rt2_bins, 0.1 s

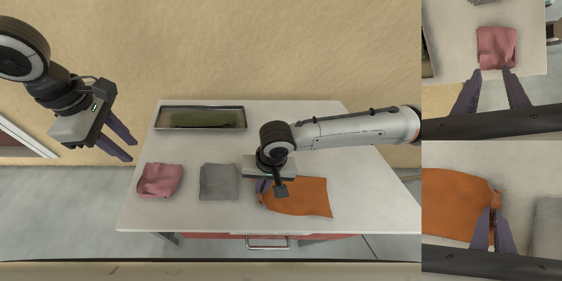R 347 -164 814, -1 -12 -99, 14 98 -12, 9. L 385 214 982, 9 -14 -99, -100 -1 -9, 38. Base. Head 0 52. Camera 145 1 1328, 62 0 -79, 0 -100 0

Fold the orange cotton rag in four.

0 128 128 128 128 128 128 243 128 128 128 128 128 128 178 128 128 128 128 128
